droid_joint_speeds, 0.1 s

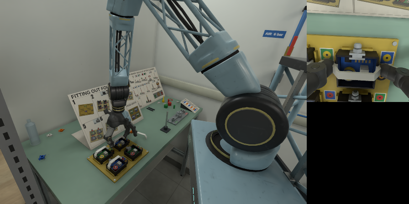R joints 21 42 -9 126 28 15 61, 501 -241 44, 0 2 -100, -45 -89 -2, 67, tips 0 -48 175, 30 97 175, 0 42 172, -30 96 175. Torso joints 633. Base. Camera 250 362 584, 12 -89 -43, -98 -17 8

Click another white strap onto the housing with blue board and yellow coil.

[0.03, 0.07, 0.03, -0.03, 0.02, -0.04, -0.02, 0.67, 0.000, 0.043, -0.020, 0.000, -0.024, 0.008, 0.000, -0.050, -0.035, 0.000, -0.022, 0.008, -0.001, 0.000, 0.000, 0.00]
